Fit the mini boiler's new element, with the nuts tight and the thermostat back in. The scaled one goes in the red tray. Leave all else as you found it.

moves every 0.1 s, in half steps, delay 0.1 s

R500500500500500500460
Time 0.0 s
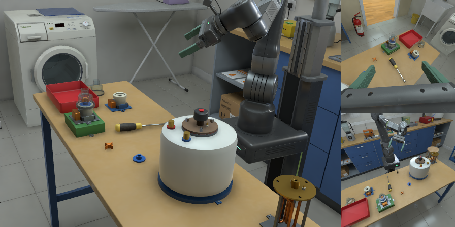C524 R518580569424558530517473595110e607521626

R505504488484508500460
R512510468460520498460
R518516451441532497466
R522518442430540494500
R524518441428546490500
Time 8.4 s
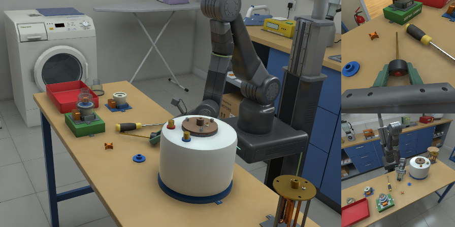C524 R495668564421559518522500597049e546544569

hold
hold
hold
hold
hold
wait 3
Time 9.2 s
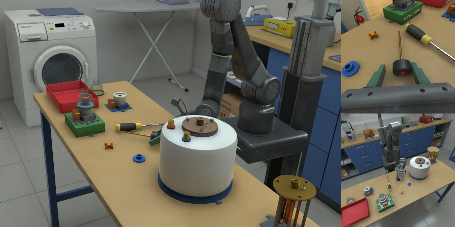C524 R496668564421559518522500597060e546544569

R503498501
hold
R501498502
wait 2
R504468500
R509436500500502500460
R516412496491506500460
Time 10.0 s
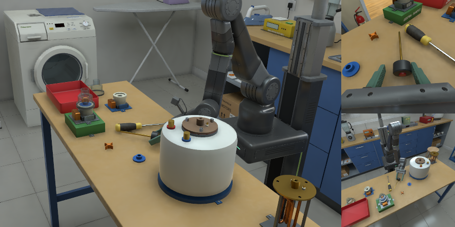C524 R496663564421559518523500597060e553538572

R515406489481514499460
R514404480461530499500
R516406471442546498476
R515408466435554498500
R515412466435558498500
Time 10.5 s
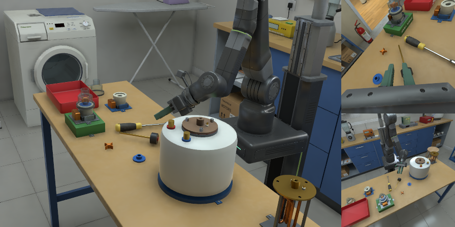C524 R500638559427566517547532582019e580524588

R516420468436562497500
R518428467440562495500
R518440467441564494500
R516450468444566495500
R515460466446568494500
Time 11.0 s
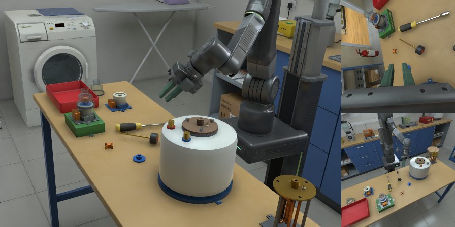C524 R504618549439578514579560514019e591521597

R515470466448568493500
R515478466450570493500
R516484468453572494500
R516492468455574493500
R515498466457576492500
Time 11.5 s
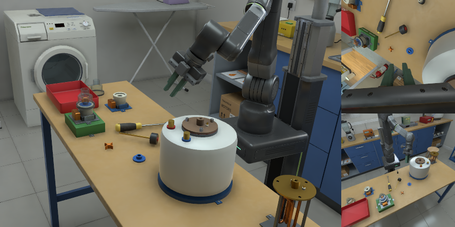C524 R509611539452587511565544437019e590521595

R515500466460576490500
R516502468462576489500
R516502468465578490500
R515502466466580489500
R517504465469582490500
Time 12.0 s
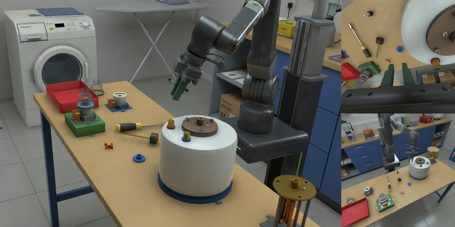C524 R513612530467594508504510401019e587523590

R518504467473582488500
R518504467474582487500
R516504468477584488500
R516504468480584486500
R516504468485584486500
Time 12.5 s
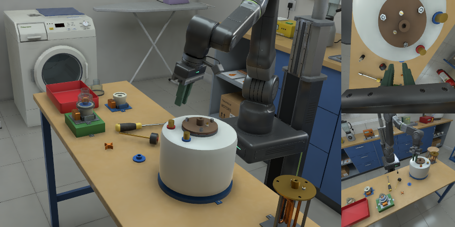C524 R518613520483599504432491427019e584525583

R516504468487584485500
R517504470489582485500
R514502476493568488500
R510502481495550491500
R507500492497528495500
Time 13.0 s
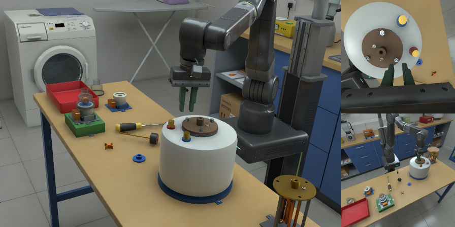C524 R522614512498600501400498491019e580527578

R503500498
hold
hold
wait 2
R500498504
hold
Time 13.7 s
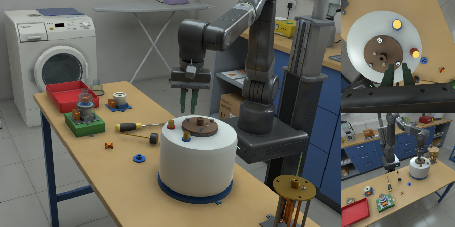C524 R522615511500600500400500498019e580527577

hold
hold
R502514503
R502528503
R501528502
R501522502
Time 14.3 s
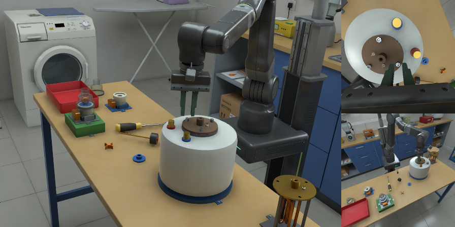C524 R522619511500600500400500498019e579528576

R501512502
hold
hold
R500498504497500499481
hold
